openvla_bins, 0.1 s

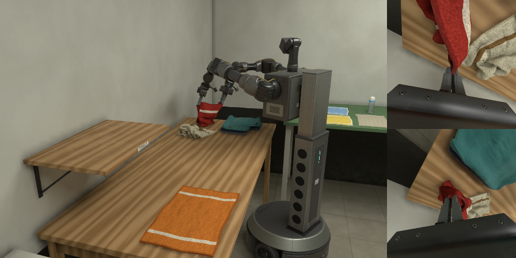R 220 -211 2585, -36 93 10, 55 30 -78, 4. L 41 -193 2481, -32 87 38, -6 39 -92, 4. Base. Camera 765, -2 -95 -31

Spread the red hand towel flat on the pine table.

129 119 125 134 130 128 6 129 120 125 133 123 118 8 128 128 128
